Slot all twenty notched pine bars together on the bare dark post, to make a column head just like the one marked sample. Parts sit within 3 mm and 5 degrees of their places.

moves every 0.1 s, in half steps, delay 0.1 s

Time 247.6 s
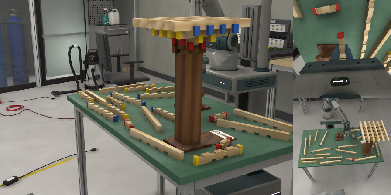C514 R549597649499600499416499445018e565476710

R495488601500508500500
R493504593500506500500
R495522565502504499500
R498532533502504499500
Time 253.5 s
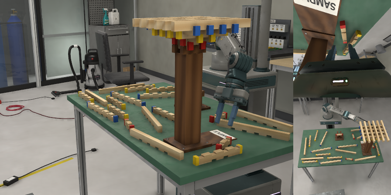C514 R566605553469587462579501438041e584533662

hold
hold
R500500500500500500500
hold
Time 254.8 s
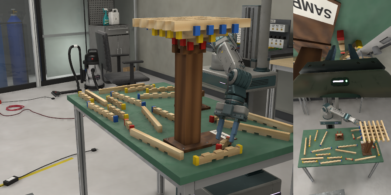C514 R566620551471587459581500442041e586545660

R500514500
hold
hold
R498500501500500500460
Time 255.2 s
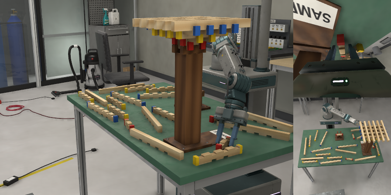C514 R566623551471587459581500442041e586548660

hold
hold
hold
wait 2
R500474504
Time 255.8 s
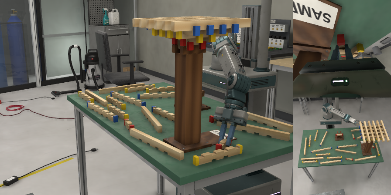C514 R566623551471587459581500442018e586548660

R501450511500504500500
R497438531500516500500
R496448555500530500500e482406517
R492460573500536500500
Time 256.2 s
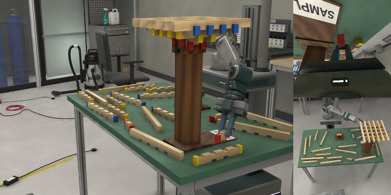C514 R566612557466586462574500433018e583532662

R493472582502538499500
R491480587502540499500
R492484589502540499500
R493484591502540499500
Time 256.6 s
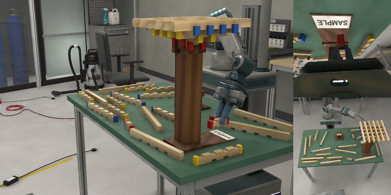C514 R564608572458586471556499417018e582518666

R493484591502540499500
R494484588503540501500
R494484588503540501500
R495484590502538499500
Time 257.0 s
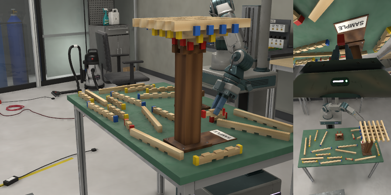C514 R562604591452586484530500405018e584505672

R493484591502538499500
R493484591502540499500
R495486590502540499500
R495486590502540499500
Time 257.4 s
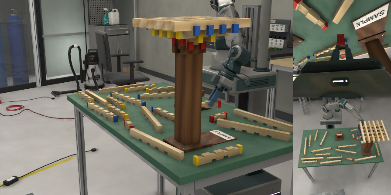C514 R561601609450586498503499400018e586495678

R497484589502540499500
R496484587500540500500
R497484589500540500500
R497484589502538499500
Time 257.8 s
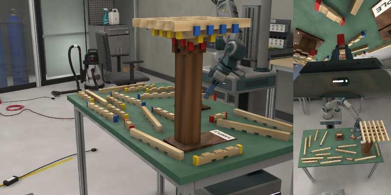C514 R560598628451587512475499403018e586487684

R497484589502538499500
R497484589502540499500
R497484589502540499500
R497486589502538499500
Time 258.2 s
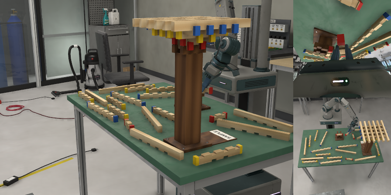C514 R559594647457587525449499414018e586480691

R497488589502538499500
R498490591500540500500
R498492591500540500500
R498502586502538499500
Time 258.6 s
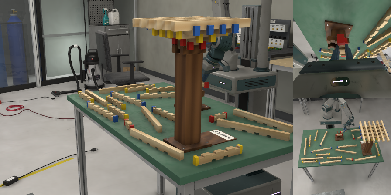C514 R558592666466587536427499432018e586474699

R498512579502536499500
R499524556502526499500
R500530530500516500500
R499522510
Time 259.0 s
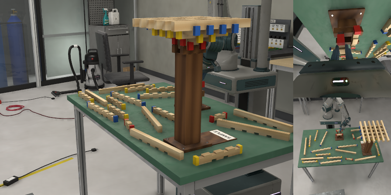C514 R558595680475587543414500450018e584471704

hold
R500500500500500500500
hold
hold
hold
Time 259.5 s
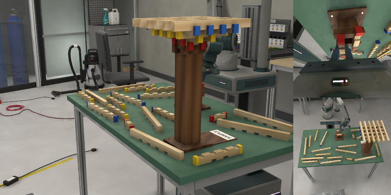C514 R558597680476587544413500451018e583473702

hold
R502500499
hold
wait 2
R498510501
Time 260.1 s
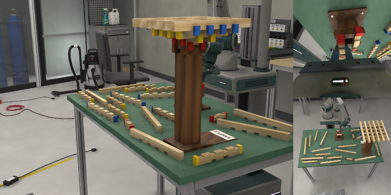C514 R558597680476587544413500451018e583473702

R497522502
R498524501
R500518500
R500514500
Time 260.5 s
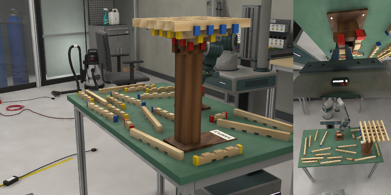C514 R558601680476586544413500451018e582475700

R500512500
R500510500
R500508500
hold
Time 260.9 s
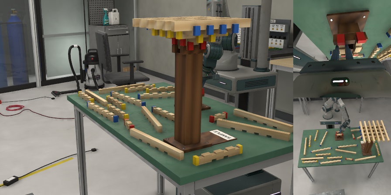C514 R558603680476587544413500451018e581476698

hold
R498502501500500500523
hold
hold
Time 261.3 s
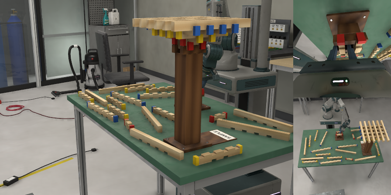C514 R558604680475586544413500451041e581476697

hold
R500496500
R500476500
R502452499499502498500
R507442492496512497500
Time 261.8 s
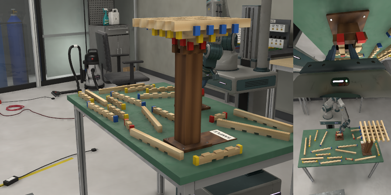C514 R558602680475586544413500451041e582475699

R511446478492522498500
R515462464491530496500
R518480458488534495500
R519498453488536495500
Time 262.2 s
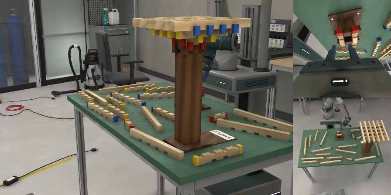C514 R560591676483589543407499464041e583471705

R520506450486534496500
R520508450486534496500
R519510453487536498500
R519512453488536500500
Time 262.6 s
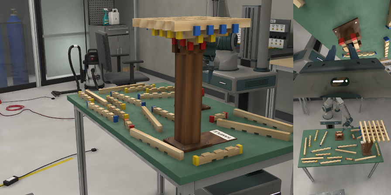C514 R565592665497593536400500492041e581473702

R518514451487534501500
R517514452487534501500
R516514455487536501500
R516514455486536503500
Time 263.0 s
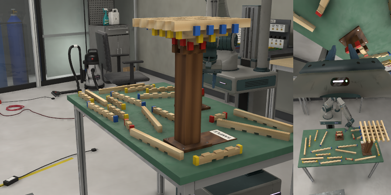C514 R568595656504596528401499514041e581475699

R516516455486534503500
R515514453486534503500
R513514454489536504500
R514516456490536506500
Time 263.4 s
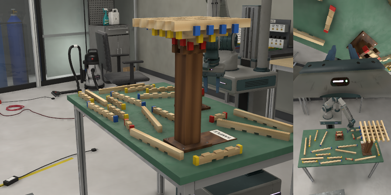C514 R571598646507598517408500539041e581477696

R514518456488534507500
R512518456488534507500
R512520459489534509500
R510524460490534508500
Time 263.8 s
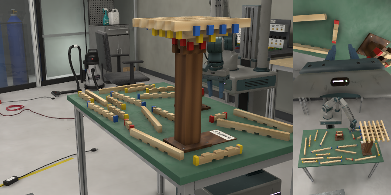C514 R574601637506600508421500561041e585480692

R510526465490532508500
R506526474492526507500
R503524485496516505500
R501514493497508504500
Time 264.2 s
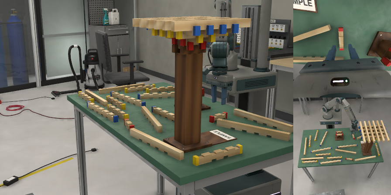C514 R576607629501600501437500578041e589483687

hold
hold
hold
R498526501
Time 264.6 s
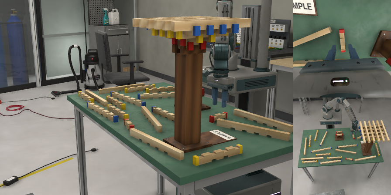C514 R576609628500600500440500580041e590484686

R497550502
R496562500
R497554499
R499542503
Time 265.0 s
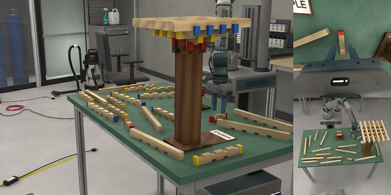C514 R575617628500600500440500580041e589489682

R500528500
R500514500
R500504500
hold
